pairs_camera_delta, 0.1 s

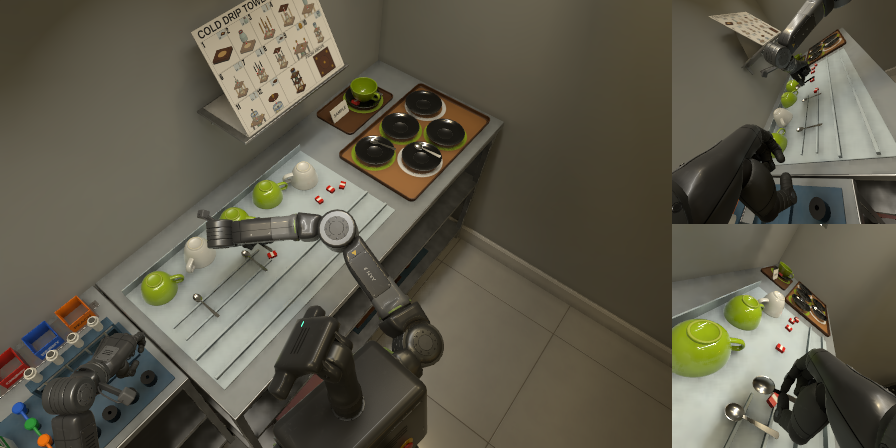R -230 55 1431, 4 54 84, 65 -65 39, 0, tips 17 37 107, 19 52 108, 7 44 68, -10 41 61, -22 40 55. L -468 317 1143, 6 40 91, -19 90 -38, 7, tips 17 -31 106, 18 -62 108, 6 -43 74, -10 -40 66, -22 -39 60. Base. Camera 1284, 0 -58 -81

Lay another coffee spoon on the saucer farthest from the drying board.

R: position x=+37 y=-34 z=+23 rotation rx=+1.0 ry=+1.1 rz=-0.4 thumb thumb_x=+0 thumb_y=+2 thumb_z=-1 index index_x=+0 index_y=-1 index_z=+0 middle middle_x=+0 middle_y=+0 middle_z=+0 ring ring_x=+0 ring_y=+0 ring_z=+0 little little_x=+0 little_y=+0 little_z=+0 | L: position x=+0 y=+0 z=+0 grip=+1 thumb thumb_x=+0 thumb_y=+0 thumb_z=+0 index index_x=+0 index_y=+0 index_z=+0 middle middle_x=+0 middle_y=+0 middle_z=+0 ring ring_x=+0 ring_y=+0 ring_z=+0 little little_x=+1 little_y=+0 little_z=+0 | base forward=+0 left=+0 turn_left=+0.0
